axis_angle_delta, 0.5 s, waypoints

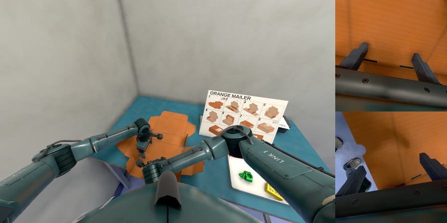R 318 31 29, 33 -9 -94, 90 -26 35, 110. L 460 123 15, 0 0 -100, -96 28 0, 90. Base. Head 0 42. Camera 111 0 629, 74 0 -67, 0 -100 0

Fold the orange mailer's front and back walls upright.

right position: 0.7 -0.1 -0.7; rotation: 0.64 0.61 -0.47 0.4
left position: 0.0 0.0 -0.7; rotation: -0.18 0.58 0.80 0.2; gripper: 9.0
base: 0.0 0.0 0.0
head: 0.2 0.0
